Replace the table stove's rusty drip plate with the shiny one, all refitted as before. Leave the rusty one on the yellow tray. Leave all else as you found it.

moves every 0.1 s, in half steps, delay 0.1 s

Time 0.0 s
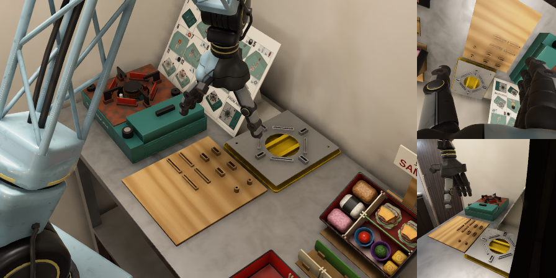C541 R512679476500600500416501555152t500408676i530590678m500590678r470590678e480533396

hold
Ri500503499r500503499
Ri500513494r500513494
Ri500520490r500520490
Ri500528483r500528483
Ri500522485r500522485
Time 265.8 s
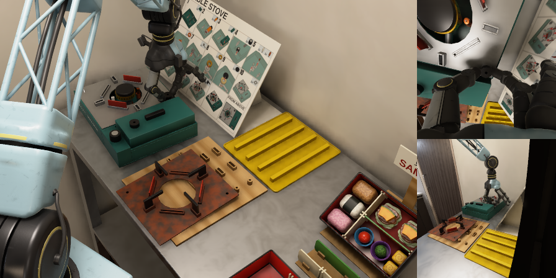C541 R474713543501600499582499558021t500476675i530613666m500521677r470613666e447571457

R500498500502576500500t500504499i500498501m500494498r500499501
R500498500500540500500t500500499i500504497m500501500r500504497
R500500500500490500500t500499500
R500500500500438500500
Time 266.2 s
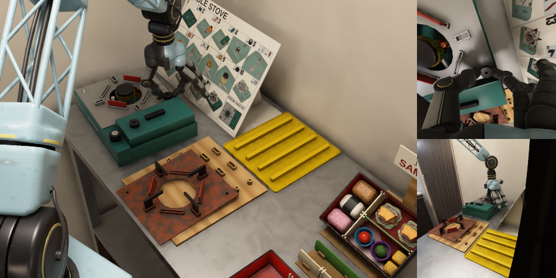C541 R474713543501600500599499516023t500476676i530610668m500521678r470610668e443571458

R502498498500408500500t500499500i500502499m500501500r500502499
R502498500498400500500t500498500
R500500500498412500500t500502500i500511492m500498500r500511492
R500500500500444500500t500506499i500506495m500492498r500506495
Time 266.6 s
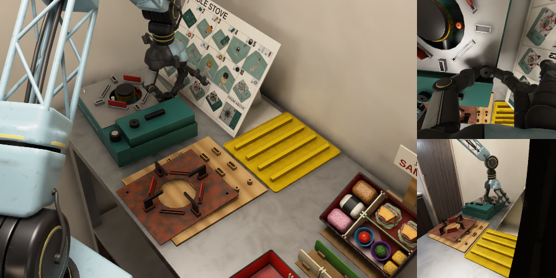C541 R474713543501600500573499568027t500473676i530614665m500523678r470614665e450570456

R500500498500476500500t500509497i500496503m500487496r500496503
R500498498500492500500t500509497
Ri500492506m500488496r500492506
R500498500t500508498i500492505r500492505
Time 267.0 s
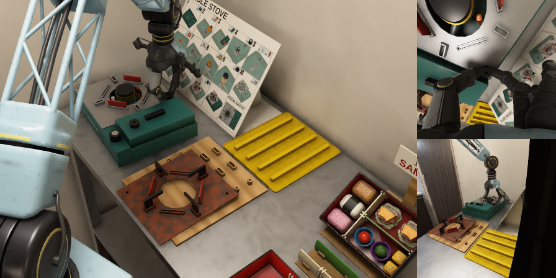C541 R474713543502600500552499585021t500476675i530615664m500521677r470615664e454570456

Ri500492505r500492505
R500498500500514500500i500492505r500492505
R500498500500550500500i500492505r500492505
R500500500502584500500i500492505r500492505
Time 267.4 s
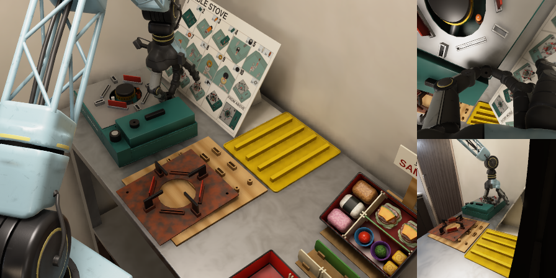C541 R474713543502600500556499583021t500476676i530606670m500520677r470606670e453570456

R500500500502598500500i500493504r500493504
R500498500502596500500t500507498i500496502m500490497r500496502
R500498500500570500500t500503499i500501499m500496499r500501499
R500498500500532500500t500499500i500504498m500500499r500504498
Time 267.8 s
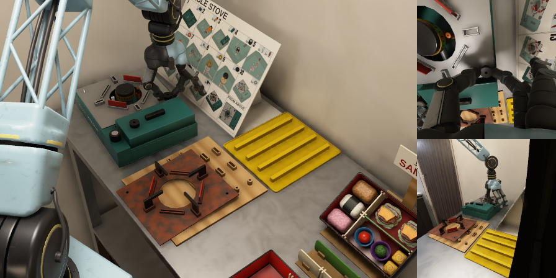C541 R474713543501600500597499523021t500476676i530598675m500521678r470598675e443571458

R502500500500478500500m500500499
R500500500500430500500t500499500m500500499
R500500500500406500500t500499500m500501500
R500500498498400500500t500498500m500502500
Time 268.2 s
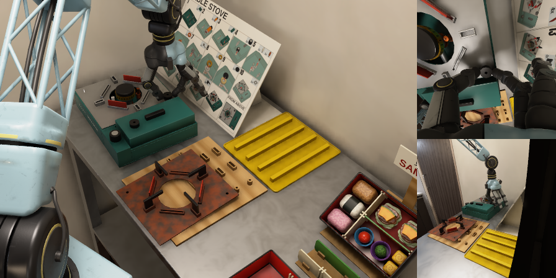C541 R474713543501600500592499540024t500474676i530602673m500522677r470602673e446571457

R500498498498416500500t500503499i500522484m500497499r500522484
R500498500500452500500t500507498i500517488m500492498r500517488
R500500500500500500500t500510497i500505497m500487496r500505497
R500500500500552500500i500492505m500489497r500492505
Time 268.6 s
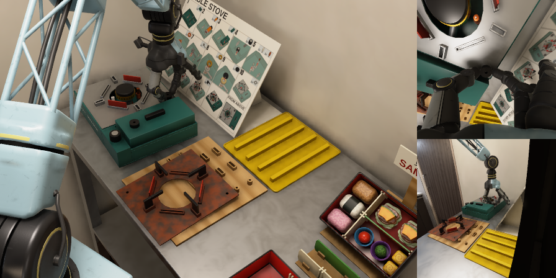C541 R474713543502600500555499584023t500475675i530616664m500521677r470617664e453570456

R500500500502588500500i500492506r500492506
R500500500502600500500i500492505r500492505
R500500500500594500500t500506499m500492498
R500500500500562500500t500502499i500500499m500497499r500500499
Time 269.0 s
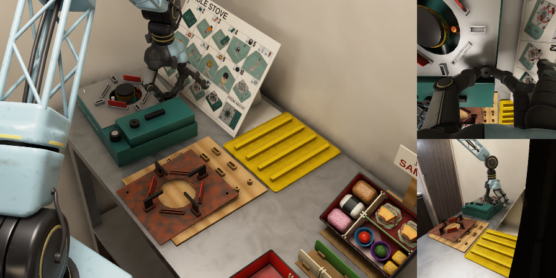C541 R474713543501600500590499543021t500476675i530609669m500521677r470609669e446570457

Rt500499500i500504497m500500499r500504497
R500500500500468500500m500501500
R500500500500422500500t500499500
R502500500500404500500t500499500m500501500
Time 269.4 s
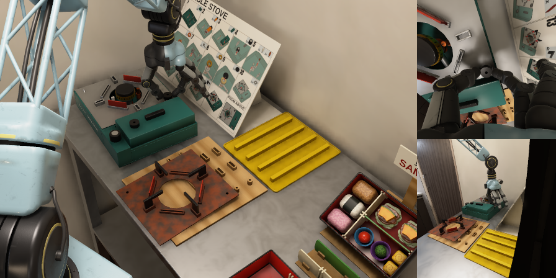C541 R473713543501600500594499534024t500475675i530610668m500522677r470610668e446571457

R502498498500402500500i500508494m500502501r500508495
R500498500498424500500t500503499i500513491m500497499r500513491
R500500500498458500500t500507498i500506496m500491497r500505497
R500502500500510500500t500509497i500493505m500487496r500495504
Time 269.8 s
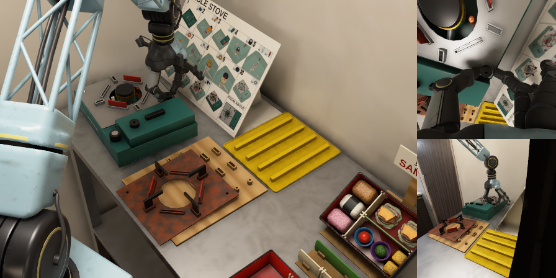C541 R474712543502600500559499581026t500474676i530617663m500523678r470618663e453570456

R500500500502562500500t500508498i500492506
R500498500502592500500i500492506r500492506
R500500500500600500500i500492505r500493505
R500500500500588500500t500505499i500495503m500493498r500497502
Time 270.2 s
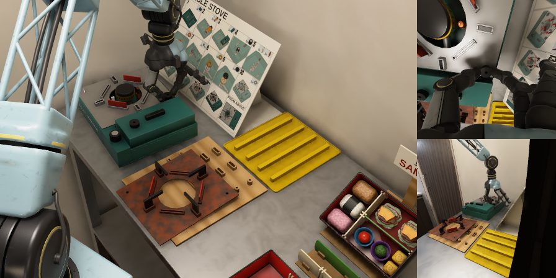C541 R474713543502600500583499556021t500476675i530613666m500520677r470613666e448570457

R500500500502556500500t500501500i500502498m500498500r500502498
R500500500502512500500t500499500i500506496m500501500r500505497
R500500500500458500500
R500500500498418500500t500499499m500501499
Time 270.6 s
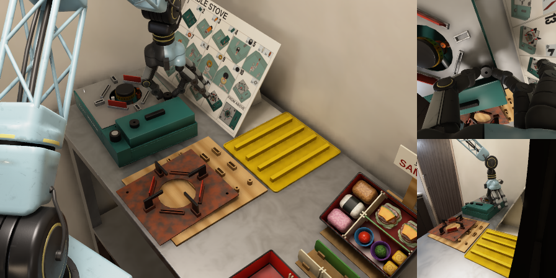C541 R474713543501600500598499518023t500475676i530611667m500522677r470612667e443571458

R500500500498402500500t500499500
R500500498500402500500i500512491m500501500r500510491
R502498500500430500500t500504500i500510493m500496500r500508493
R502498500500468500500t500507498i500500499m500491498r500501499
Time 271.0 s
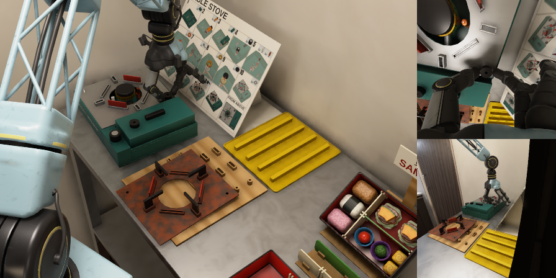C541 R473713543502600500566499575026t500474675i530616664m500523677r470616664e452570456

R498500500500522500500t500509498i500493506m500488497r500492506
R500500500500570500500i500492506r500492506
R500500500500594500500t500508498i500492506m500490497r500492506
R500500500502600500500m500489497r500492505
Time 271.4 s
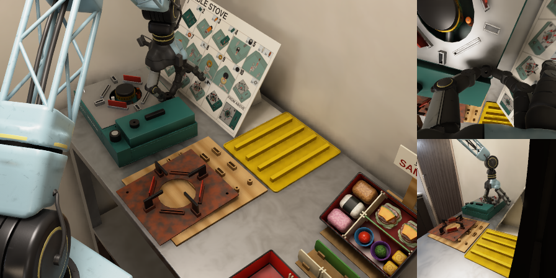C541 R474713543502600499579499561021t500476675i530614666m500520677r470614665e448571457

R500500500502584500500t500504499i500502499m500494499r500497502
R500500500500548500500t500501500i500509494m500499500r500503498
R500500500500500500500t500499500m500501500r500506496
R500500500500448500500i500507495
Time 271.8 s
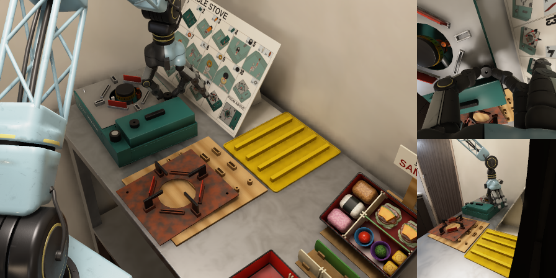C541 R474713543501600500599499517023t500475676i530612668m500521678r470611667e443571458

R500500500500412500500t500499499m500501499
R500500500500402500500t500498499
R500500498498406500500t500501500i500509492m500499500r500510492
R502500498498436500500t500505499i500507494m500494499r500507495
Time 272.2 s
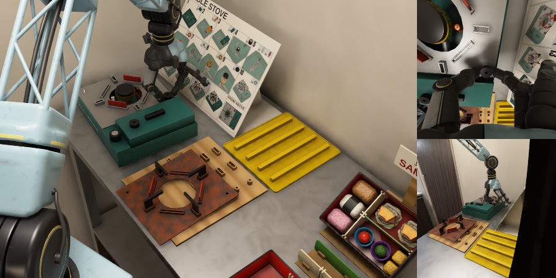C541 R473713543502600500570499571026t500473675i530616664m500523677r470615665e452570456

R502500500500470500500t500509498i500502498m500489497r500498502
Rt500509498i500495504m500488497r500492506
Ri500493505
Ri500494504r500492506
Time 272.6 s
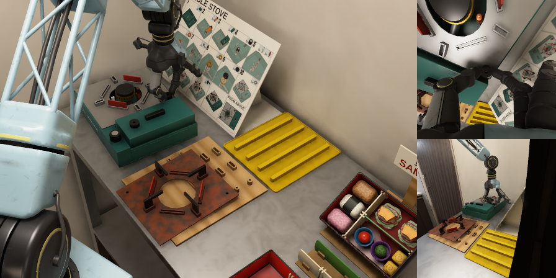C541 R474713543502600500552499585021t500476675i530616664m500521677r470617664e454570456

Ri500496503m500489496r500492505
R500500500500506500500r500492505
R500500500500542500500i500502499r500493504
R500500500500580500500r500493504
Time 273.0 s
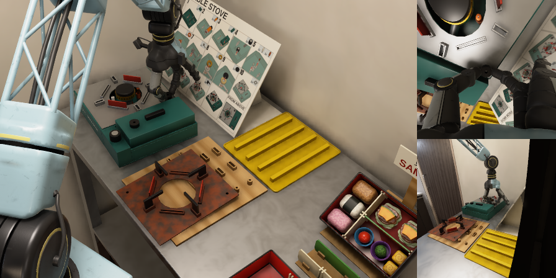C541 R474713543502600500554499584021t500476675i530607671m500520677r470607671e453570456

R500500500502596500500r500493504
R500500500502598500500m500490497
R500500500500576500500t500504499m500495499r500500499
R500500502500540500500t500500499m500499500r500504498
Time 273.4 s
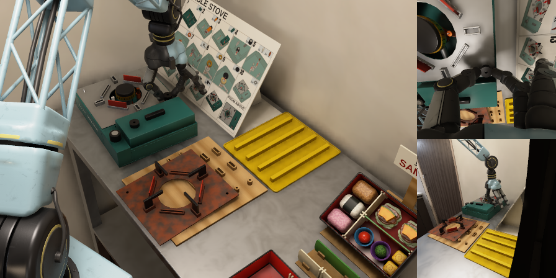C541 R474713543501600500595499533021t500476676i530608670m500520677r470599675e445571457

R500500502500490498500t500499500m500501500
R500500500500438500500t500499500
R500500500500408500500t500499500m500501499
R502500498500400500500t500498500m500501499
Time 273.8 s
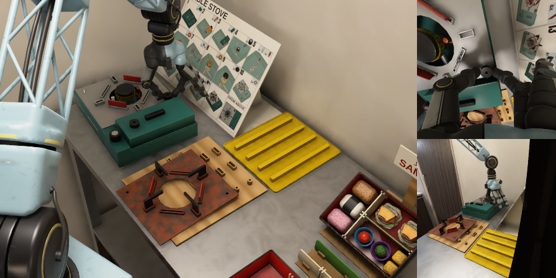C541 R473713543501600500593499536025t500475676i530608670m500523678r470604672e445571457

R500500498498410500500t500502500i500516487m500498500r500521485
R500500500498444500500t500506499i500514489m500492499r500517488
R500500500500488500500t500509498i500506495m500487497r500505496
R498498500502542500500t500508497i500493505m500488496r500494505
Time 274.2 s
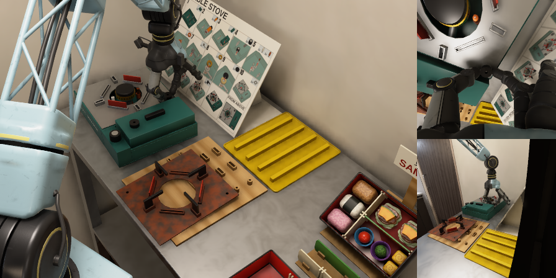C541 R474713543502600499555499583023t500475676i530619662m500521677r470618663e453570456

R500498500502584500500t500509497i500492506m500488496r500492506
R500500500500598500500i500492506r500492505
R500498500500598500500t500507498i500494504m500490497r500496503
R500498500502570500500t500503499i500499500m500496499r500504497
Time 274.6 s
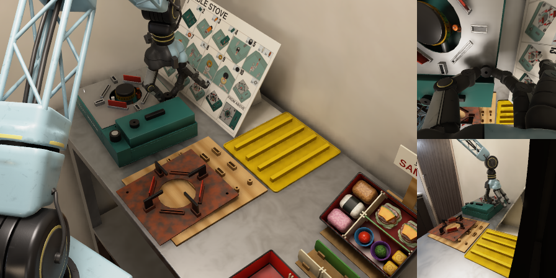C541 R474713543502600500588499547021t500476675i530612667m500520677r470608670e447571457

R500498500502532500500t500499500i500504497m500501500r500508495
R500500500500478500500r500507495
R500500500498430500500t500499500
R502500500498406500500t500499500m500500499
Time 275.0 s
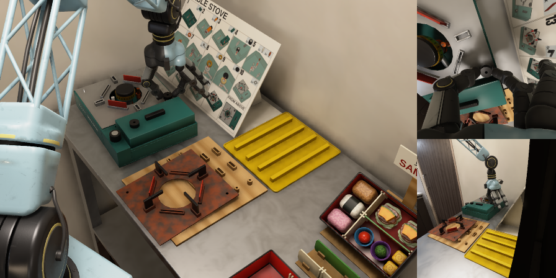C541 R474713543501600500595499531024t500475676i530614666m500522678r470612667e446571457

R500498500500400500500t500497500m500502500
R500498500500416500500t500503499i500510492m500496499r500510491
R500500498500452500500t500507499i500505496m500491498r500507495
R500502498500500502500t500510498i500495503m500486496r500499501
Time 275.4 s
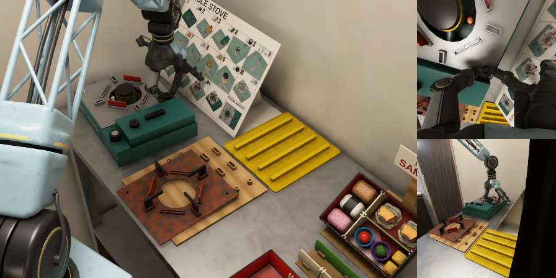C541 R474712543502600500560499580026t500473676i530616664m500523678r470615665e452570456

R500500500500552502500t500508498i500492506r500492506
R500500500500588500500t500508498i500492506m500488496r500492506
R500500500500600498500i500492505m500488496r500492506
R500500500502594500500t500506498i500495503m500491497
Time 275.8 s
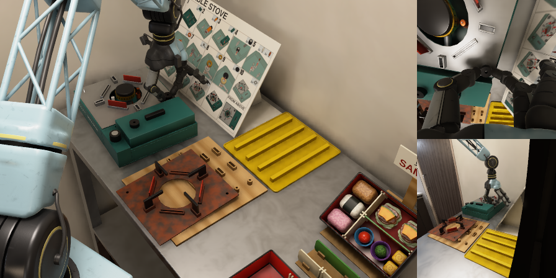C541 R474713543501600500580499559021t500476676i530612666m500520677r470613667e449570457

R500500500502562500500t500502499i500501499m500497499r500500499
Rt500499500i500505497m500501500r500503497
R500500500498468500500i500505497r500505496
R500500500498424500500t500499500r500509494
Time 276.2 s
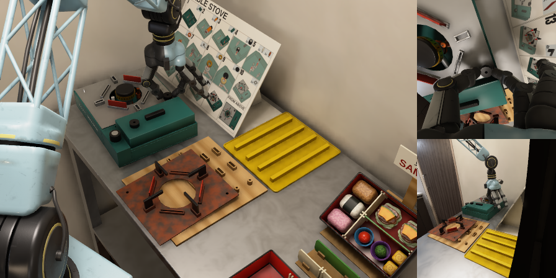C541 R474713543501600500599499517023t500475676i530610668m500521677r470608670e443571458

R502500500500404500500t500498500m500500499
R500500500500400500500t500499500i500508494m500501500r500508494
R500500500500422500500t500504499i500511492m500496499r500509492
R500500500500458500500t500507498i500503498m500490498r500503497
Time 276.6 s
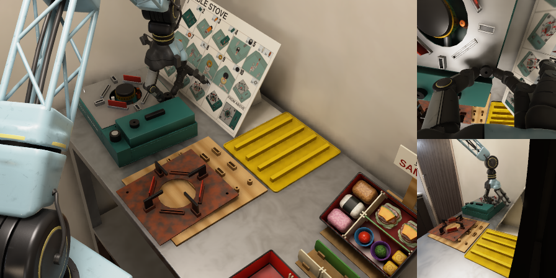C541 R473713543502600500568499573027t500473676i530614665m500523677r470616664e451570456

R500498498500510500500t500510497i500493505m500487496r500497502
R500498498500564500500i500492506r500495504
R500500500500592500500i500492506r500496503
R500500500502600500500i500492505m500488496r500497502
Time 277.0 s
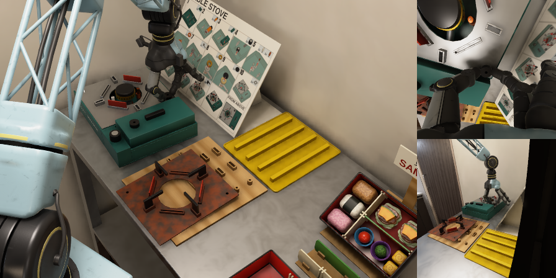C541 R474713543502600500577499564021t500476675i530614666m500521677r470612668e448571457

R500498500502590500500t500505499i500496503m500492498r500499501
R500498500500556500500t500501500i500502498m500498500r500502498
R500500500500512500500t500499500i500505496m500501500r500504497
R500500500500458500500
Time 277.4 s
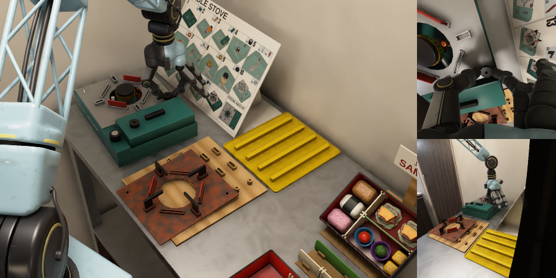C541 R474713543501600500599499517022t500476676i530609669m500521678r470609670e443571458

R500500500500416500500t500499500m500501500r500500501
R502500500500402500500t500499500r500499501
R502498498498402500500i500512491r500509493
R500498498498430500500t500504499i500509493m500495499r500512490
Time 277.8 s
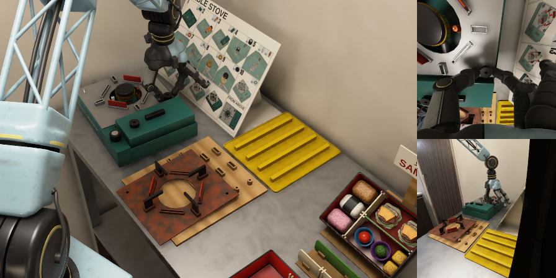C541 R474713543501600500578499562026t500474676i530613665m500523678r470611668e449570457

R500500500500466500500t500508498i500500501m500489497r500507494
R498500500500488500500t500509497i500492506m500487495r500498501
Rm500489496r500494504
Rt500508498i500492506m500488496r500495503
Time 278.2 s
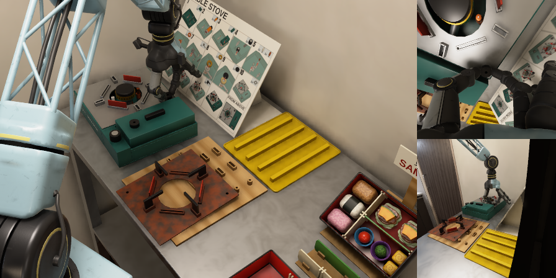C541 R474713543502600500553499585022t500476675i530618663m500521677r470615665e453570456

Ri500492505r500498501
Ri500492505r500501499
Ri500492505r500503498
R500500500500516500500i500492505
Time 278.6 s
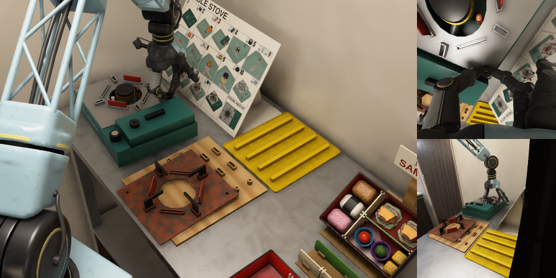C541 R474713543502600500553499585021t500476675i530607670m500521677r470604673e453570456

R500500500502554500500i500492504
R500500500502586500500i500496502
R500500500500598500500i500497501r500503498
R500500500500594500500t500506498i500498501m500490497
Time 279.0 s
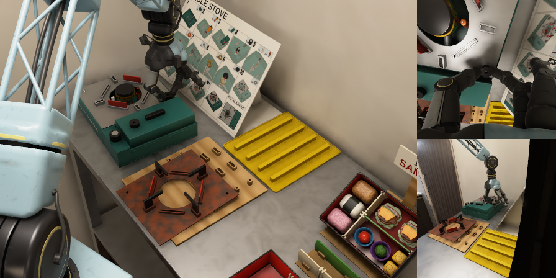C541 R474713543501600500580499560021t500476676i530599675m500521677r470605672e449570457

R500500500502566500500t500502499i500499500m500496499r500501499
R500500500502528500500t500499500i500501500m500501500r500501500
R500500500500474500500
R500500500498426500500t500499500m500501500r500502499
